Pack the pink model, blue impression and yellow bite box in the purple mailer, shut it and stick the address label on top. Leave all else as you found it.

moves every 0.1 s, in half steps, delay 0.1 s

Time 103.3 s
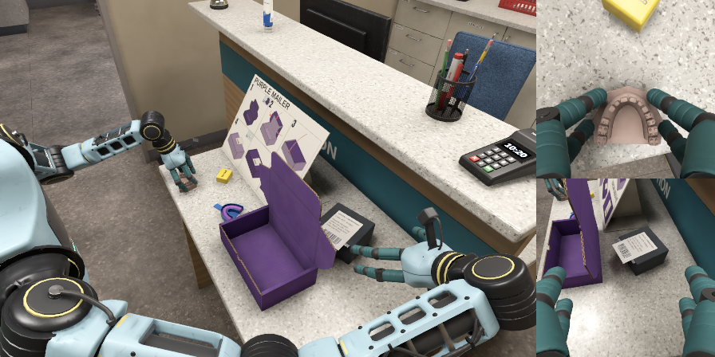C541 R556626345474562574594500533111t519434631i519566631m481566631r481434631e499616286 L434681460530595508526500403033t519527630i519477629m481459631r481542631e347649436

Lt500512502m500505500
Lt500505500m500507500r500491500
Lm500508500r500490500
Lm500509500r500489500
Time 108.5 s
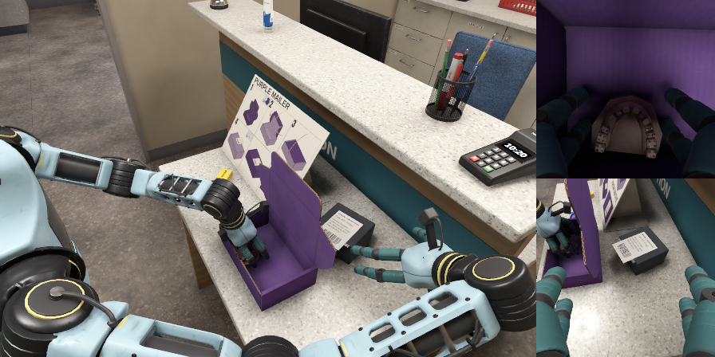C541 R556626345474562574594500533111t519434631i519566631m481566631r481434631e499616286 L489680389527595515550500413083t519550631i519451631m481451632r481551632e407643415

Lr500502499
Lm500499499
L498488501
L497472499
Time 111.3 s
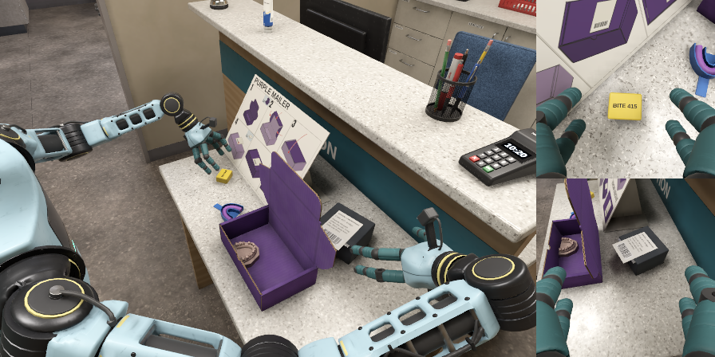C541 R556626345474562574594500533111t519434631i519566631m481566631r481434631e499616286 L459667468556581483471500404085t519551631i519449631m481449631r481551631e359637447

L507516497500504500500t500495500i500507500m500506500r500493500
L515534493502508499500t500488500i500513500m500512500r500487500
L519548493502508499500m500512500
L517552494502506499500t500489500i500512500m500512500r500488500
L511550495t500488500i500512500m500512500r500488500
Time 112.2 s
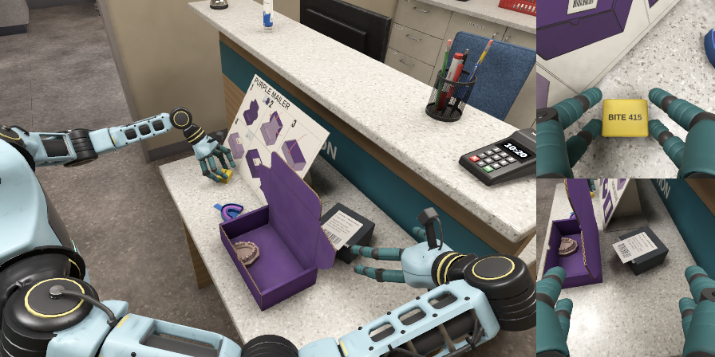C541 R556626345474562574594500533111t519434631i519566631m481566631r481434631e499616286 L463680466555581481467500406044t519530631i519470631m481468631r481532631e363641445

Lt500477492i500534486m500536486r500464486
Lt500487495i500521491m500532489r500469489
Lt500511504i500483506m500504500r500496500
Lt500515506m500505501r500495501
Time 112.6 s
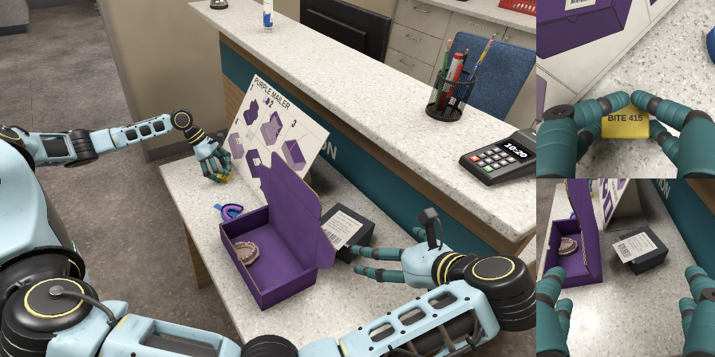C541 R556626345474562574594500533111t519434631i519566631m481566631r481434631e499616286 L464680466555581481467500406000t519513626i519496623m481470631r481530631e364641445

Lm500506500
L497500499m500508500r500492500
Lm500509499r500491499
Lm500510499
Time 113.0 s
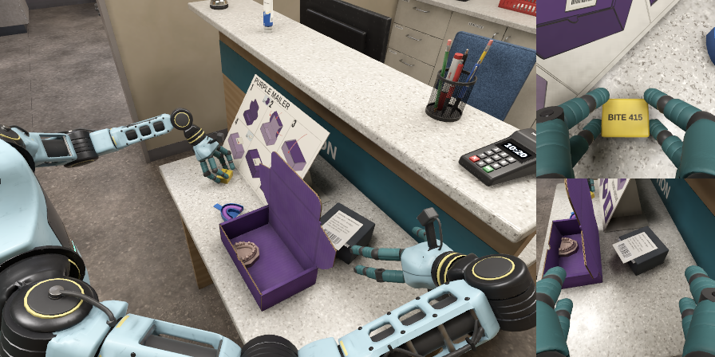C541 R556626345474562574594500533111t519434631i519566631m481566631r481434631e499616286 L464680466555581481467500406035t519526631i519474631m481469632r481531632e364641445

Lm500511498r500490498
Lm500512498r500489498
Lm500513498r500488498
Lm500514498r500487498
Lm500515497r500487497
L497490499t500504500i500497500m500512497r500490497
L497470499
L502446486i500497500m500512497r500489497
L511430462500496500500m500512497
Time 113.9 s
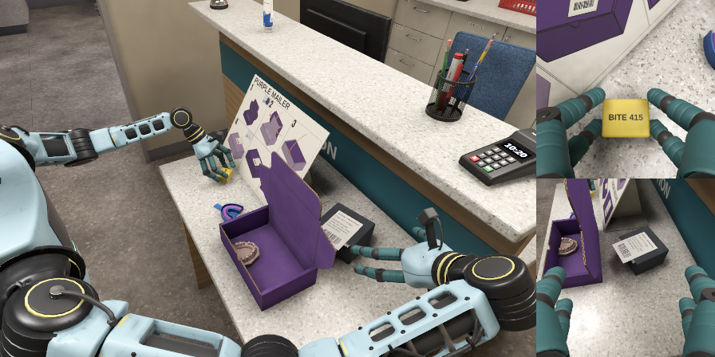C541 R556626345474562574594500533111t519434631i519566631m481566631r481434631e499616286 L464676466555581481467500406041t519529631i519472631m481470631r481531631e363640445

L522430428500492500500
L531444400500490500500r500488497
L536458382499488498500m500512497r500487497e521506493
L539466374499488498500m500513497
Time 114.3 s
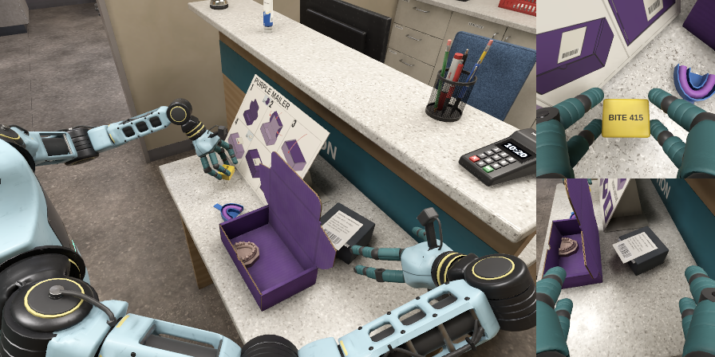C541 R556626345474562574594500533111t519434631i519566631m481566631r481434631e499616286 L469666451556581484472501404042t519529631i519471631m481470631r481531631e365640445

L539468374499488498500
L538468372497488499500r500486497
L541468373498484501500
L542468372500480500500
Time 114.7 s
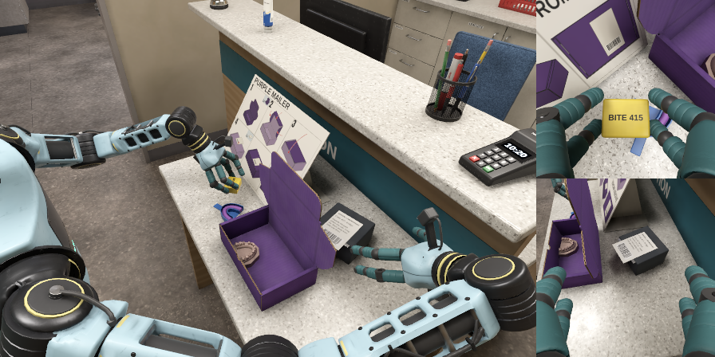C541 R556626345474562574594500533111t519434631i519566631m481566631r481434631e499616286 L476661430557581489480500402042t519529631i519471631m481470631r481531631e373642442

L549472376499474498500
L553478381499464498500m500514497r500485497
L558484396499456498500
L557490414499450498500
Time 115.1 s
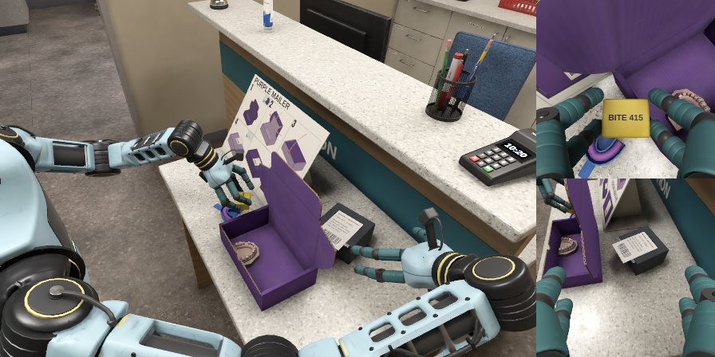C541 R556626345474562574594500533111t519434631i519566631m481566631r481434631e499616286 L486657410558581500500500400043t519530631i519471631m481470631r481531631e388644433

L555496433499446498500r500484497e584492435
L551502448499446498500
L549504458502446499500m500515497
L544506462502448499500r500484497
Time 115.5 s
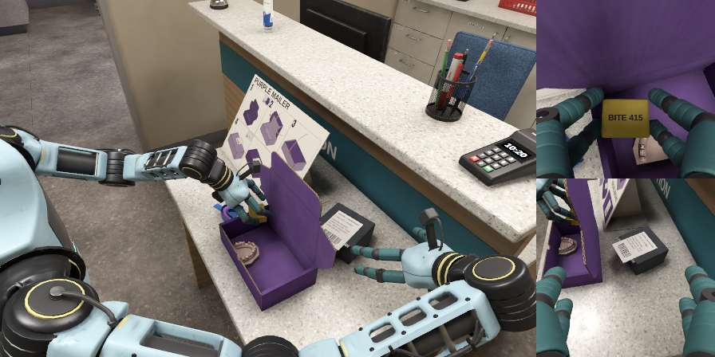C541 R556626345474562574594500533111t519434631i519566631m481566631r481434631e499616286 L496657400556581518531500405043t519530631i519471631m481470631r481531631e402643422

L535512471502458499500
L522524481499472498500r500483497
L510526493499486498500
L502520499m500516497
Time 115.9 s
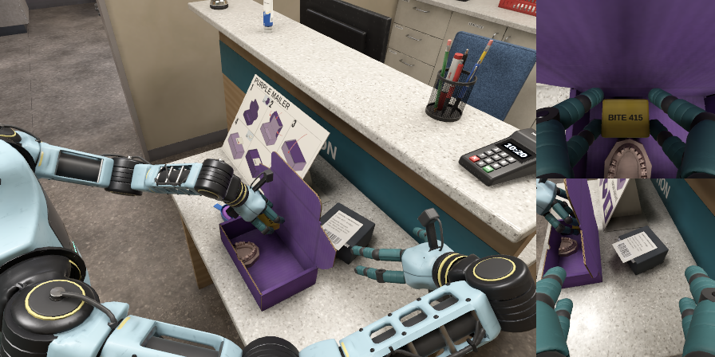C541 R556626345474562574594500533111t519434631i519566631m481566631r481434631e499616286 L501660396551581529549500413043t519530631i519471631m481469631r481530631e408641414

hold
Lr500483496
Lm500517496
Lr500483496
L496502502
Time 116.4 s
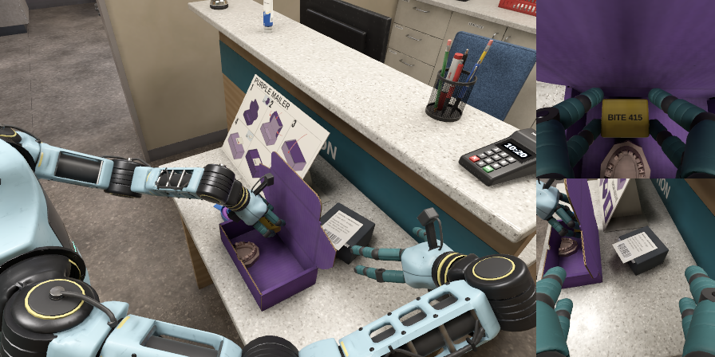C541 R556626345474562574594500533111t519434631i519566631m481566631r481434631e499616286 L501661396551581529549500413043t519530631i519471631m481469631r481530631e408642413

L496516502r500482496
L495534503m500518496
L496554500501500502500
L496566500r500482495e488516497
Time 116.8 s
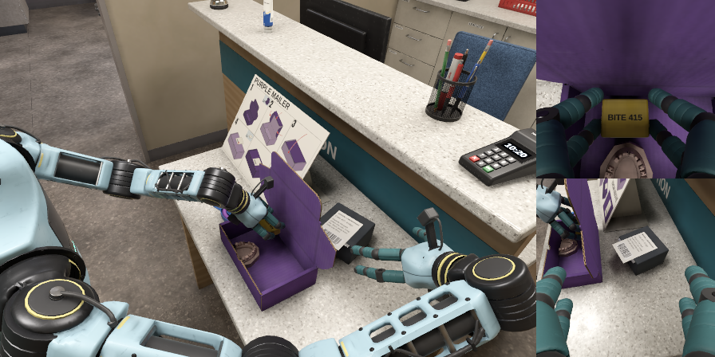C541 R556626345474562574594500533111t519434631i519566631m481566631r481434631e499616286 L501666397551581529549500413043t519530631i519471631m481469631r481530631e407644413

L496566500e488514499
L496556502m500519495
L496542502
L498530501r500482495
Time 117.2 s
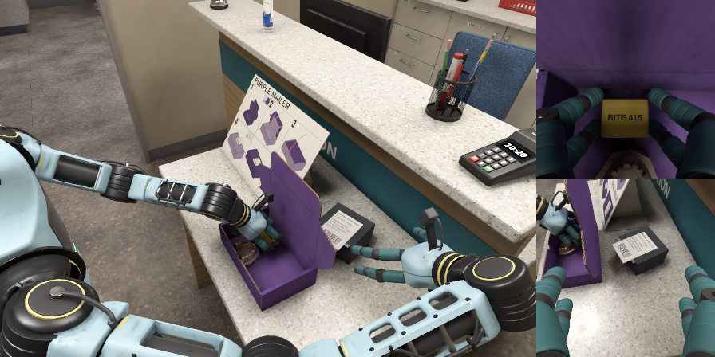C541 R556626345474562574594500533111t519434631i519566631m481566631r481434631e499616286 L501677397551581529549501413043t519530631i519471631m481469631r481530631e405646413

L497518499
L497508499m500520495
Lr500481495
hold
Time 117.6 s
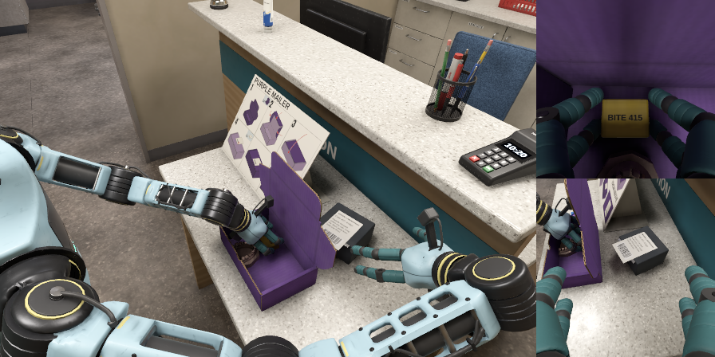C541 R556626345474562574594500533111t519434631i519566631m481566631r481434631e499616286 L501679397551581529549501413043t519530631i519471631m481469631r481530631e404647412

hold
Lt500508500i500491500m500512497r500490497
L498496501m500510497r500491497
Lm500509497r500493497
Lm500508498r500493498
Lm500506498r500494499
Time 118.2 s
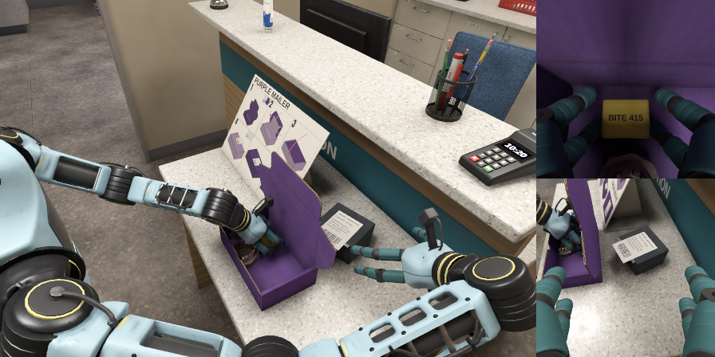C541 R556626345474562574594500533111t519434631i519566631m481566631r481434631e499616286 L501679397551581529549501413058t519537631i519463631m481470630r481531630e404647412

Lm500505499r500495499
Lm500503499r500496499
Lm500502500r500497500
Lm500501500r500498500
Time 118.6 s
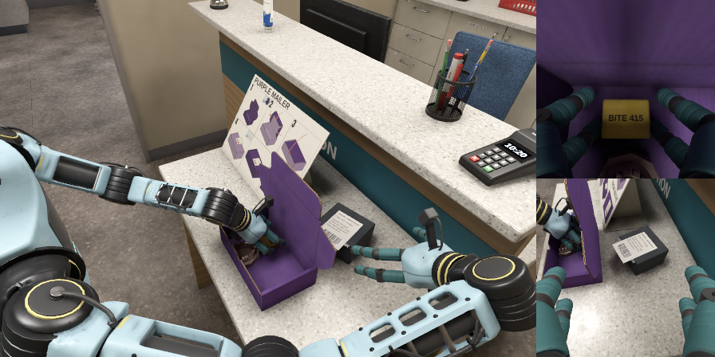C541 R556626345474562574594500533111t519434631i519566631m481566631r481434631e499616286 L501679397551581529549501413059t519537631i519462631m481469630r481532630e404647412

Lm500501500r500499500
Lm500499500r500500501
Lm500498500r500501500
Lm500497500r500502500
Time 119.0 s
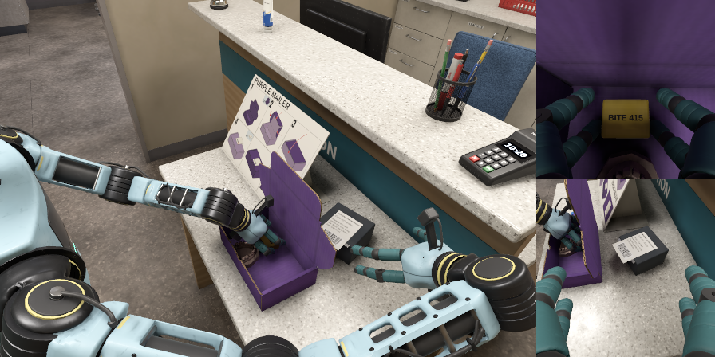C541 R556626345474562574594500533111t519434631i519566631m481566631r481434631e499616286 L501679397551581529549501413059t519537631i519462631m481468630r481533631e404647412

L496496500m500496500r500503500
L496480500r500504500
L497462497498500501500m500497500
L491452480494500507500
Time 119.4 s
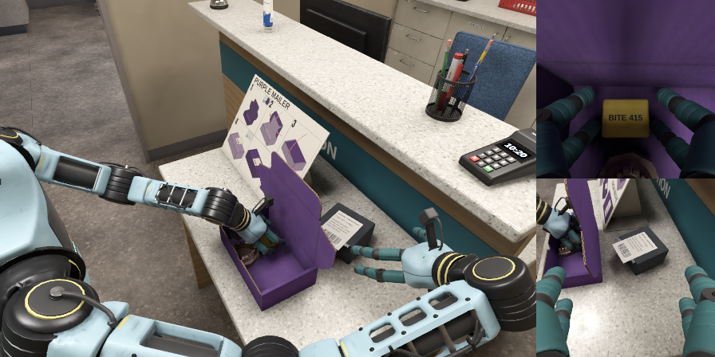C541 R556626345474562574594500533111t519434631i519566631m481566631r481434631e499616286 L501677397551581529549501413059t519537631i519462631m481464630r481535631e404646413

L482456460489500518500
L471470438484500527500
L469486428482500533500m500499501
L471502436483500530500e526482461
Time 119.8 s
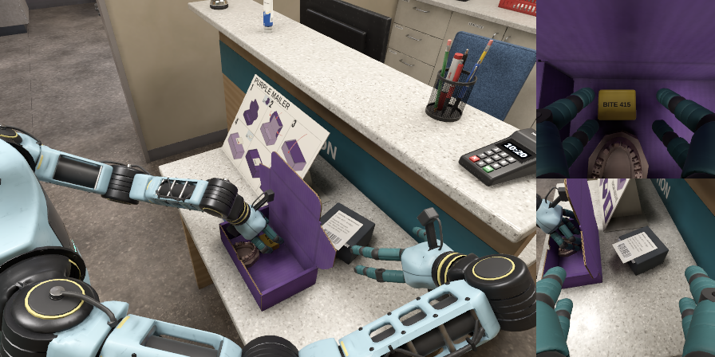C541 R556626345474562574594500533111t519434631i519566631m481566631r481434631e499616286 L498671389542588523549500413059t519537631i519462631m481463630r481537631e409644408

L477516451487500524500
L486526474
L492532488
L503526501
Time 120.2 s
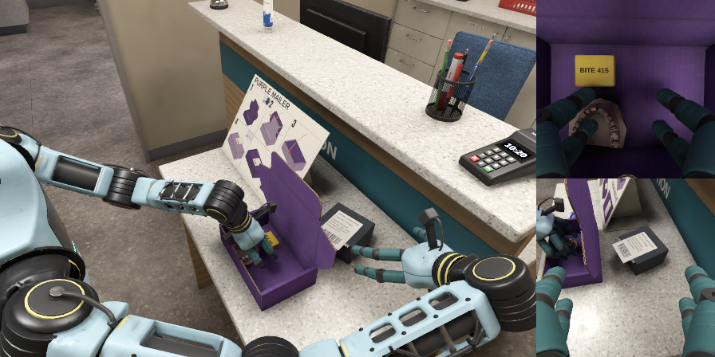C541 R556626345474562574594500533111t519434631i519566631m481566631r481434631e499616286 L494673381530594518549500413059t519537631i519462631m481461631r481537631e411642404

L510526507
L516524510m500502501
L517520514m500503502
L515512513
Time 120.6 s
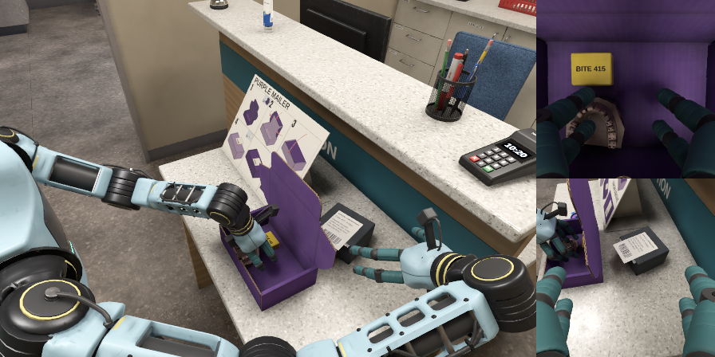C541 R555626345474561574594500533111t519434631i519566631m481566631r481434631e499616286 L495674381528594519549503413059t519537631i519462631m481460629r481537631e413640402

L506502508m500505503
L502486504
L499474503m500505503
L498474501
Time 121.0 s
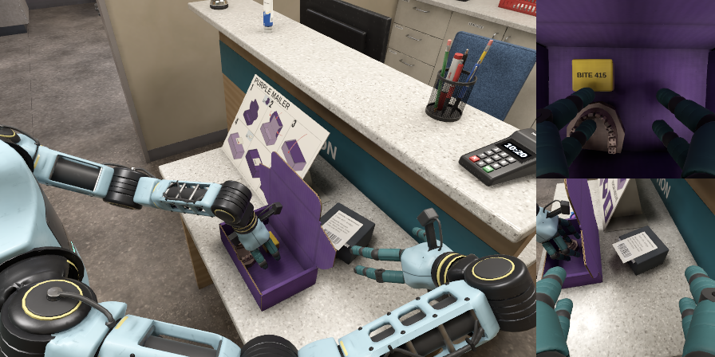C541 R556627345474562574594500533111t519434631i519566631m481566631r481434631e499616286 L497673382528594518550502413059t519537631i519462631m481463631r481537631e413640403

L496482500498500496500m500500499
Lm500498499
hold
hold
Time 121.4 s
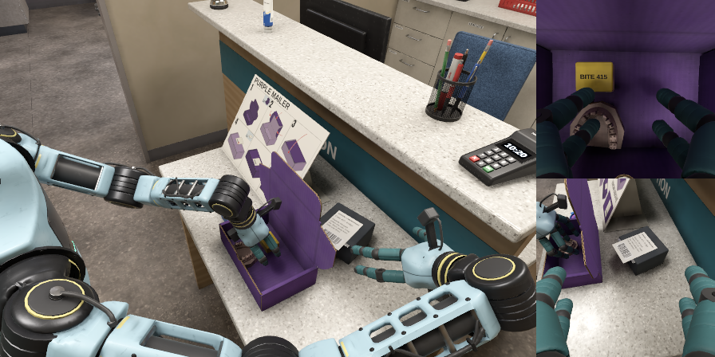C541 R556626345474562574594500533111t519434631i519566631m481566631r481434631e499616286 L497670382530594517550500413059t519537631i519462631m481464632r481537631e413640403

L493514499
L488528497
L488536497
L493532499
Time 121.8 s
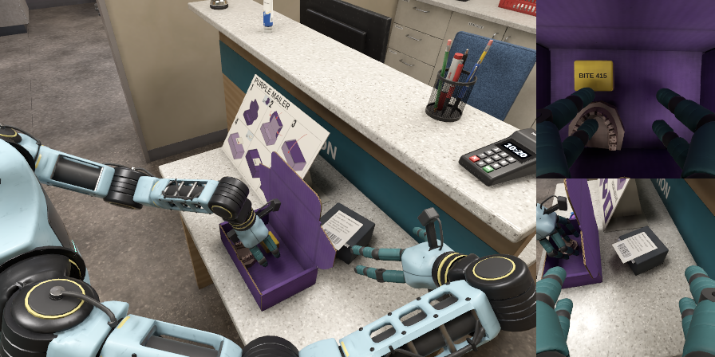C541 R556626345474562574594500533111t519434631i519566631m481566631r481434631e499616286 L496673382530594517550500413059t519537631i519462631m481463631r481537631e412642403

L502526504
L508526507
L513524509
L517522512
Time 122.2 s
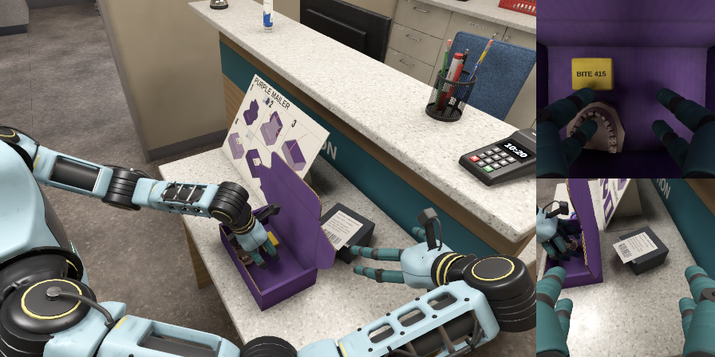C541 R555626345474561574594500533111t519434631i519566631m481566631r481434631e499616286 L496674382528594519549502413059t519537631i519462631m481462629r481537631e413640402

Lm500500503
hold
hold
Lm500501503
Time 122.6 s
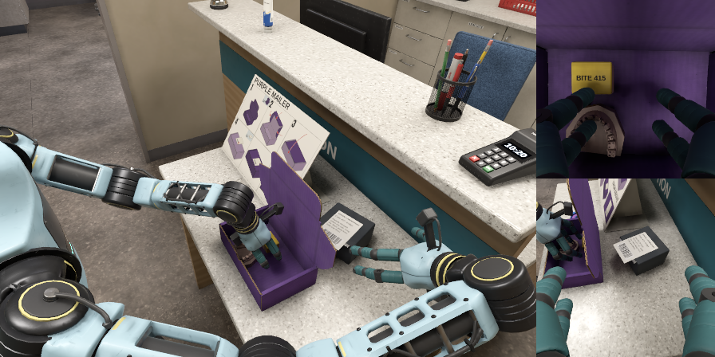C541 R555626345474562574594500533111t519434631i519566631m481566631r481434631e499616286 L497674382527594519550503413059t519537631i519462631m481461629r481537631e414639401

Lm500502504
hold
hold
Lm500503503
Lm500503503
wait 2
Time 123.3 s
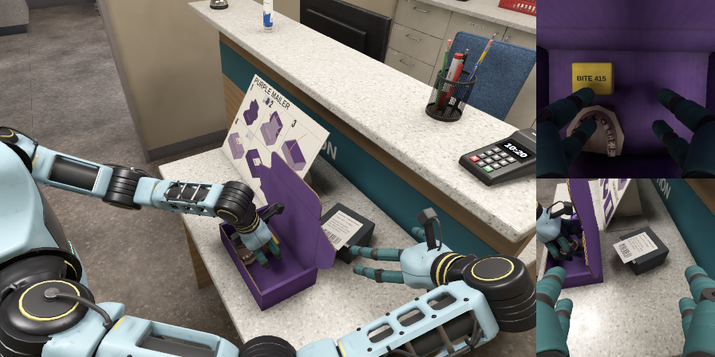C541 R555626345474562574594500533111t519434631i519566631m481566631r481434631e499616286 L497674383527594519550503413059t519537631i519462631m481461631r481537631e414639401

hold
Lm500504502
hold
hold
hold
hold
Lm500505502
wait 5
Lm500506501
hold
hold
hold
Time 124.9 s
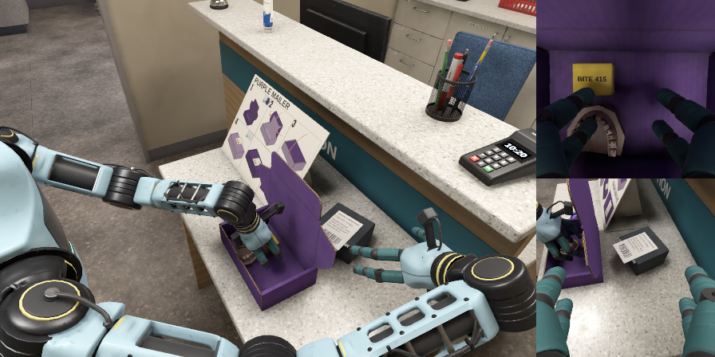C541 R555626345474562574594500533111t519434631i519566631m481566631r481434631e499616286 L498674383527594519550503413059t519537631i519462631m481462631r481537631e414639401

hold
Lm500506502
hold
hold
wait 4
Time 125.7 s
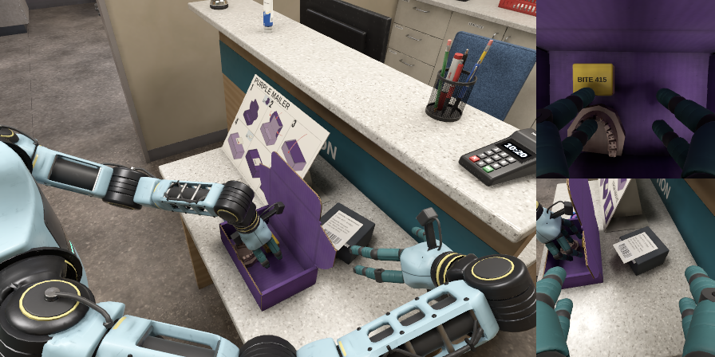C541 R555626345474562574594500533111t519434631i519566631m481566631r481434631e499615286 L498674383528594519550503413059t519537631i519462631m481462631r481537631e414639401

hold
Lm500507502
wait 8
Lm500507502
Lm500507503
hold
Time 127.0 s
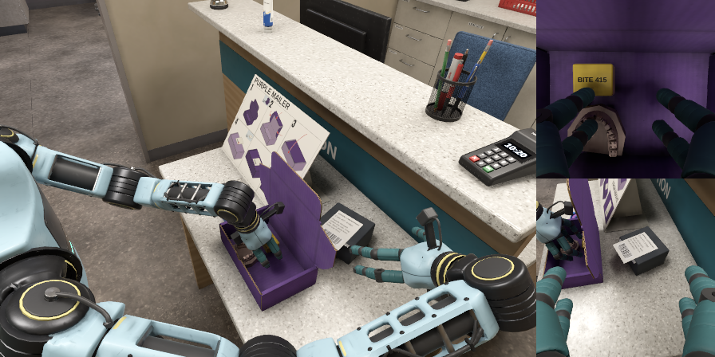C541 R555626345474562574594500533111t519434631i519566631m481566631r481434631e499615286 L498674383528594519550503413059t519537631i519462631m481462631r481537631e414639401

hold
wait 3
Lm500506501
hold
hold
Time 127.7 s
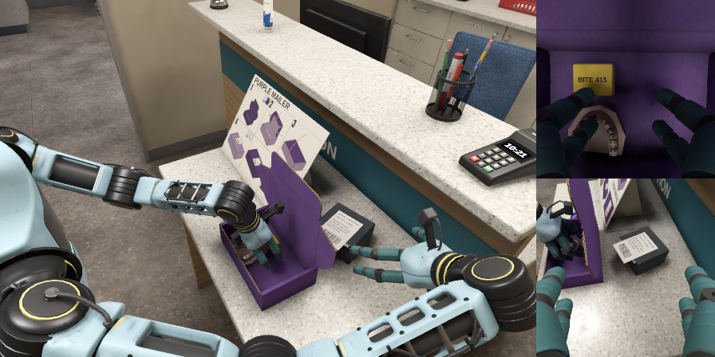C541 R555626345474562574594500533111t519434631i519566631m481566631r481434631e499615286 L498674383528594519549503413059t519537631i519462631m481463631r481537631e414639401

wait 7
L502520504t500501500m500505501r500502500
L498506501t500513500i500487500m500492502r500514500e491508515
L496488500t500521500i500479500m500479501r500522500
L494476501494500496500t500519500i500480500m500475500
L486468504493502499500m500474498r500513500
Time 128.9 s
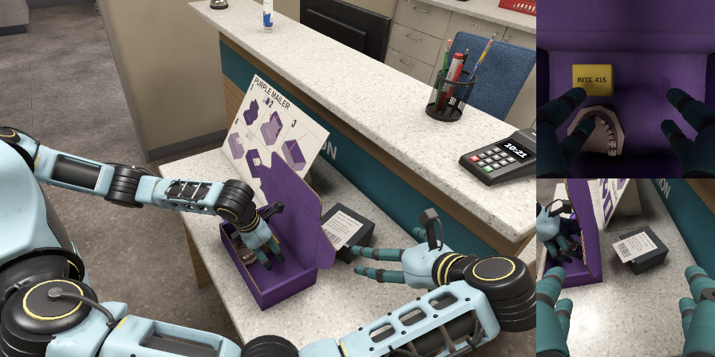C541 R556627345474562574594500533111t519434631i519566631m481566631r481434631e499616286 L498672383528594518550501413092t519555631i519447632m481449633r481554631e414639403

L475474512492506506500t500504500m500490498
L465488519491512513500m500499499
L461500525490514520500
L462504527490514522500m500503500e495494527
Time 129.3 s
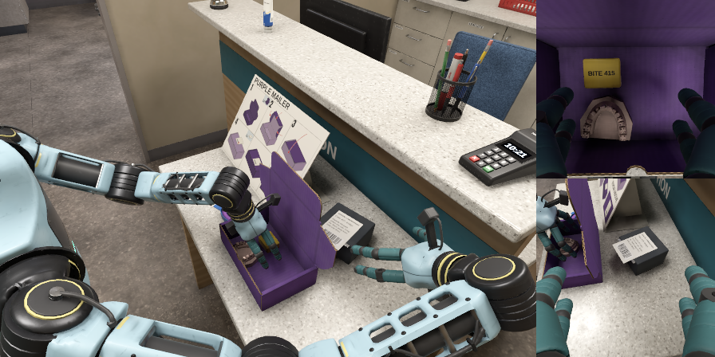C541 R556626345474562574594500533111t519434631i519566631m481566631r481434631e499616286 L492669386522597510544500410102t519559631i519441631m481440631r481559631e412640406

L468502521491510519500e497490528
L474500516493508514500e500488524
Le502490514
hold
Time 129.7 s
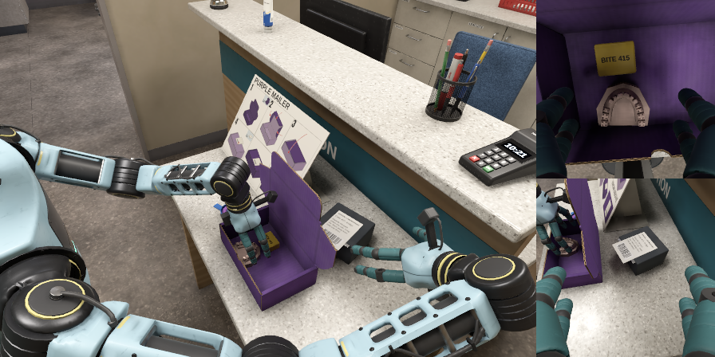C541 R556626345474562574594500533111t519434631i519566631m481566631r481434631e499616286 L488670388515599506540499408102t519559631i519441631m481441631r481559631e412639411

hold
hold
hold
L498516501t500488500i500511500m500511500r500488500
L498532501
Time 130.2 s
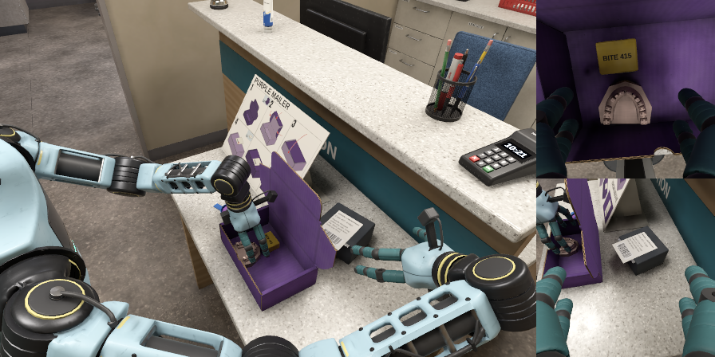C541 R556626345474562574594500533111t519434631i519566631m481566631r481434631e499616286 L488670388515599506540500408099t519557631i519442631m481442631r481558631e412638411

L496546502t500489500i500511500m500511500r500488500
L498548501t500489500i500511500m500510500r500489500
L496544502t500490500i500511500m500511500r500489500
L497536499t500496500i500509500r500495500
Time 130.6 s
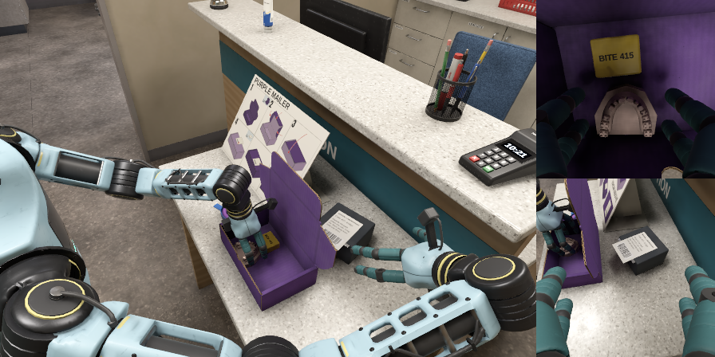C541 R556626345474562574594500533111t519434631i519566631m481566631r481434631e499616286 L488678389514599506540500408070t519542631i519456631m481456632r481544631e410641410

L497522499t500496500i500504500m500504500r500495500
Lt500499500r500498500
Lt500493499i500508499m500510499r500489499
Lt500493499i500510499m500513499r500487499
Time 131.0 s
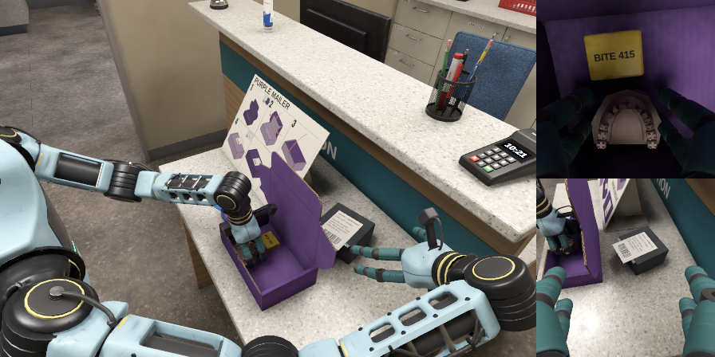C541 R556626345474562574594500533111t519434631i519566631m481566631r481434631e499616286 L488681388515599506540500408061t519538631i519461631m481457631r481542631e409642410

Lt500492499i500512499m500515499r500485499
L496500502500498500500t500503500i500497500m500505500r500497500
L499500503500496500500m500505500r500496501
L500500504500492500500m500506500
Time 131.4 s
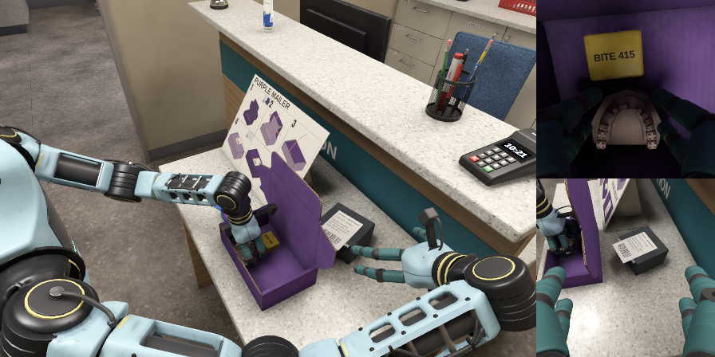C541 R556626345474562574594500533111t519434631i519566631m481566631r481434631e499616286 L489681389514599506541499409056t519537631i519465631m481458631r481542631e409642410

L502500504502490499500m500507499r500494500
L504500505502488499500m500508500r500493500
L504500505502488499500r500492499
L504500505500490500500m500509500r500491500
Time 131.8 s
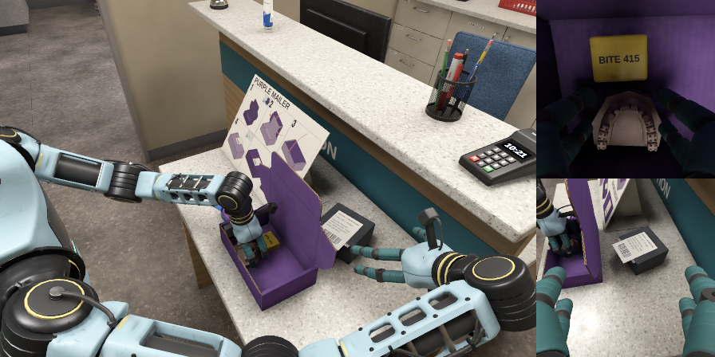C541 R556626345474562574594500533111t519434631i519566631m481566631r481434631e499616286 L489681389514599507546500411059t519538631i519462631m481458631r481542631e410642409

hold
Lm500510499r500490499
Lm500511499
Lr500489499
Lm500512499r500488499
hold
